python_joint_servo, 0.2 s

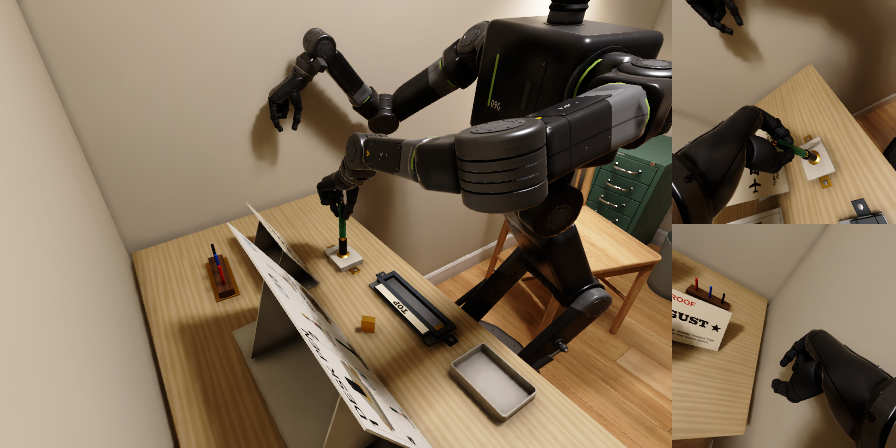R joints 39 33 -5 107 34 -103 14, 507 -327 268, 0 0 -100, 100 0 0, 12, tips 15 28 125, 15 65 125, 6 44 75, -10 40 66, -21 39 59. L joints 89 23 -107 102 72 -37 20, 421 -46 145, 0 0 -100, -39 92 0, 6, tips 16 -37 124, 24 -56 125, 7 -59 126, -10 -43 56, -22 -42 51. Torso joints 367. Base. Camera 595 685 633, -17 -80 -57, -97 23 -3
right.servo_j([0.682, 0.576, -0.088, 1.865, 0.595, -1.802, 0.238])
right.gripper.move(0.012)
right.move_thumb(0.015, 0.028, 0.125)
right.move_index(0.015, 0.065, 0.125)
right.move_middle(0.006, 0.044, 0.075)
right.move_ring(-0.010, 0.040, 0.066)
right.move_little(-0.021, 0.039, 0.059)
left.servo_j([1.546, 0.409, -1.876, 1.774, 1.256, -0.644, 0.353])
left.gripper.move(0.006)
left.move_thumb(0.016, -0.037, 0.124)
left.move_index(0.024, -0.056, 0.125)
left.move_middle(0.007, -0.059, 0.126)
left.move_ring(-0.010, -0.043, 0.056)
left.move_little(-0.022, -0.042, 0.051)
torso.move(0.367)
base.move(0.000, 0.000, 0.000)

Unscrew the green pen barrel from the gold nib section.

right.gripper.move(0.011)
right.move_thumb(0.014, 0.028, 0.124)
right.move_index(0.015, 0.066, 0.125)
left.servo_j([1.491, 0.394, -1.820, 1.867, 0.892, -0.866, 0.925])
left.gripper.move(0.000)
left.move_thumb(0.020, -0.059, 0.115)
left.move_index(0.021, -0.047, 0.121)
left.move_middle(0.006, -0.045, 0.119)
